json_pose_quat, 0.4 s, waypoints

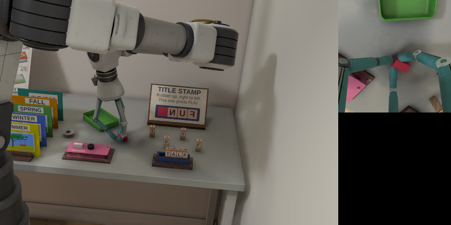R 414 -53 698, 10 -11 -99, 70 -70 15, 12, tips 0 -10 197, 13 5 199, -12 4 199. Base. Camera -390 -746 1358, 75 47 -47, 56 -82 7
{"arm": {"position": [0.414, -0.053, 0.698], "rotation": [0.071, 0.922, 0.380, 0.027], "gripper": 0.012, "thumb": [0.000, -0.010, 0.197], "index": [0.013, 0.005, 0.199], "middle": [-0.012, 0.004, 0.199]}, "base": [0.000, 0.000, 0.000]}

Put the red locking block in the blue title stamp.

{"arm": {"position": [0.400, -0.073, 0.734], "rotation": [-0.026, 0.924, 0.381, -0.014], "gripper": 0.000, "thumb": [0.000, -0.011, 0.197], "index": [0.007, 0.004, 0.197], "middle": [-0.006, 0.003, 0.197]}}
